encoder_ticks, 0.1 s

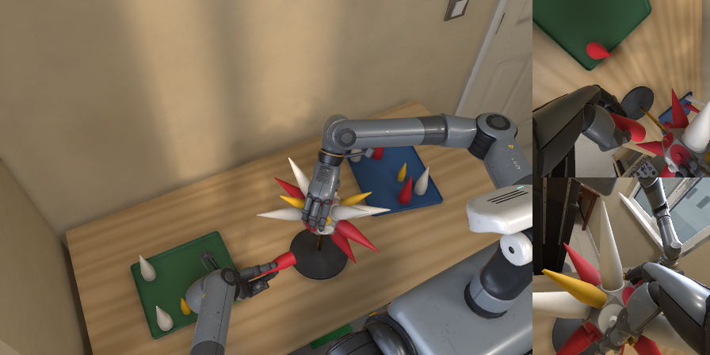R joints 78 46 -68 97 122 -75 -65, 487 9 249, -1 0 -100, -61 80 0, 96, tips 19 -18 120, 29 106 123, 6 106 124, -17 99 122. L joints 0 77 -20 118 119 -52 92, 443 196 159, -2 -100 -3, -21 -2 98, 19, tips 17 -29 123, 25 -66 124, 6 -63 125, -14 -43 56. Torso joints 735. Base. Camera -67 445 1253, 56 -27 -78, -47 -88 -3
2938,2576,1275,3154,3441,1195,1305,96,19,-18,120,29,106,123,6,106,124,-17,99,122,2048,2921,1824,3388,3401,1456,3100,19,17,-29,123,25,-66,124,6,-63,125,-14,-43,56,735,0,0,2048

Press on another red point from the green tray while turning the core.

2942,2536,1282,3106,3448,1120,1205,92,4,3,122,30,82,128,8,88,125,-15,96,122,1993,2832,1833,3354,3492,1469,3075,5,20,-54,114,24,-52,120,6,-48,117,-13,-43,56,735,0,0,2048
